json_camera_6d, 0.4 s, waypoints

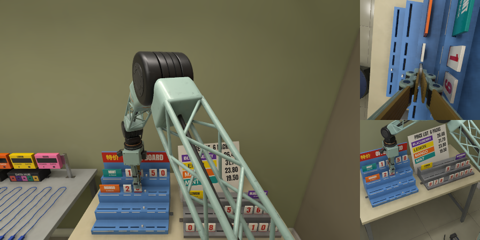R -238 358 917, -1 94 34, 0 -34 94, 4. Base. Camera 857, 0 -94 -34
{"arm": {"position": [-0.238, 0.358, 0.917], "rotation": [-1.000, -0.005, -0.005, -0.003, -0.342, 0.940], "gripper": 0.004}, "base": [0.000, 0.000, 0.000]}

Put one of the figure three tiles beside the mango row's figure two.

{"arm": {"position": [-0.238, 0.365, 0.920], "rotation": [-1.000, -0.002, -0.003, -0.002, -0.343, 0.939], "gripper": 0.000}, "base": [0.000, 0.000, 0.000]}
